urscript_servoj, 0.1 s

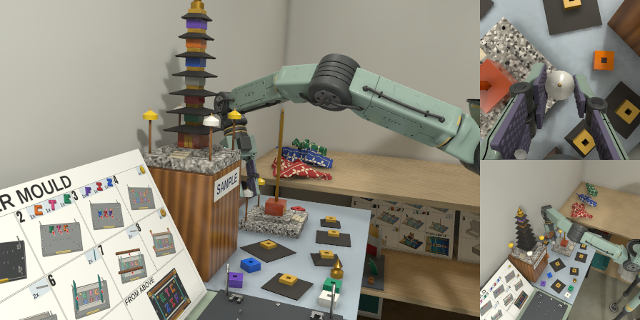R joints -24 113 123 64 56 102 8, 774 36 106, -40 27 -88, 58 81 -1, 28. Torso joints 608. Base. Camera 300 1048 427, 43 -88 -21, -89 -45 5
servoj([-0.4137, 1.9790, 2.1520, 1.1198, 0.9826, 1.7857, 0.1324])
rq_move(195)
set_torso([0.608])
set_base([0.000, 0.000, 0.0000])

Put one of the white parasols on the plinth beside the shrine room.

rq_move(163)
set_base([0.000, 0.000, 0.0001])
